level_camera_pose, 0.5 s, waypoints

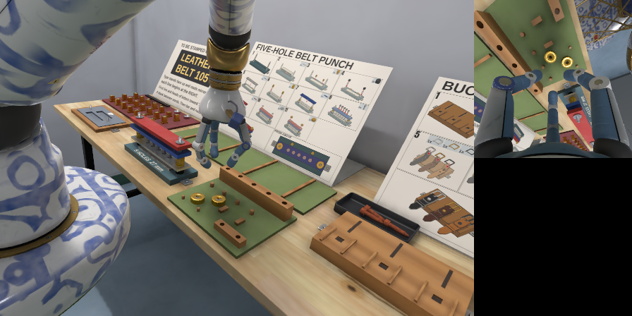R -12 274 551, -1 100 1, -97 -1 23, 40, tips 0 -28 147, 24 14 147, -24 14 147. Base. Camera 386, 4 44 90, 99 -10 0
R497569388499600501403499523040t500500500i500500500m500500500 B500500500

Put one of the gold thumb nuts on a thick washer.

R499584386499600500403499476040
